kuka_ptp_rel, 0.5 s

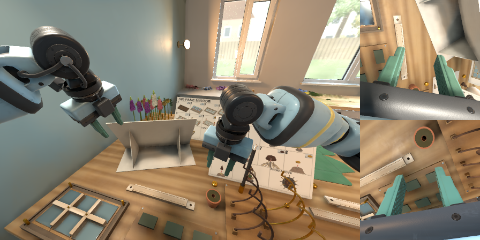R joints 126 47 -75 118 95 -102 116, 462 -202 225, 13 1 -99, -70 -71 -10, 44. L joints 137 25 -76 87 -93 96 108, 589 96 334, 37 -11 -92, 65 -68 34, 44. Torso joints 352. Base. Head -14 26. Camera 222 -22 516, 87 -22 -44, -24 -97 0

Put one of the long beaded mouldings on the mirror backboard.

L: PTP_REL {A1 -5.19, A2 -6.64, A3 -3.28, A4 -3.82, A5 0.39, A6 0.22, A7 7.53}
